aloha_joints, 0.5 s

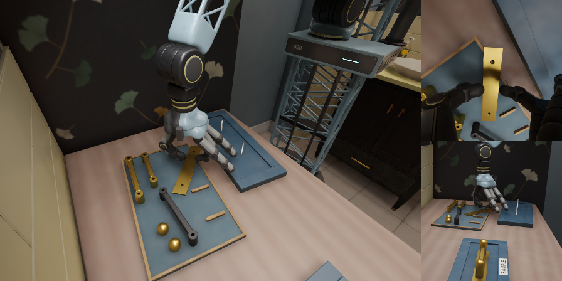R joints 10 54 12 91 -12 39 -120, 772 -7 30, -6 4 -100, -60 80 7, 28, tips 0 -26 158, 30 125 157, 0 25 160, -30 123 158. Torso joints 599. Base. Camera 1058 355 461, -56 -55 -61, -73 68 5
[0.172, 0.951, 0.211, 1.592, -0.207, 0.679, -2.096, 0.18, 0.000, -0.026, 0.158, 0.030, 0.125, 0.157, 0.000, 0.025, 0.160, -0.030, 0.123, 0.158, 0.599, 0.000, 0.000, 0.000]

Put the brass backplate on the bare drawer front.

[0.202, 0.918, 0.210, 1.675, -0.218, 0.615, -2.107, 0.27, 0.000, -0.034, 0.158, 0.030, 0.125, 0.157, 0.000, 0.031, 0.160, -0.030, 0.125, 0.157, 0.599, 0.000, 0.000, 0.000]
